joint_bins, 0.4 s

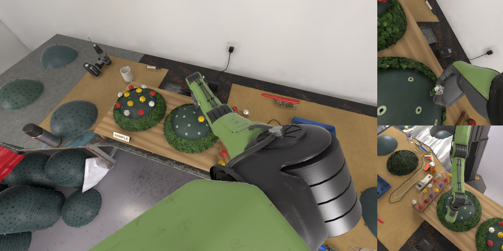R joints 35 19 44 -66 17, 563 -393 206, -37 0 -93, 81 -50 -32, 24, tips 15 28 124, 23 65 125, 6 67 125, -10 40 64. Torso joints 925. Head -33 60. Camera 106 -36 940, 42 -27 -87, -54 -84 0

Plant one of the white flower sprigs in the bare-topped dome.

127 128 130 127 128 93 128 122 128 128 134 128 128 134 128 128 128 128 128 128 128
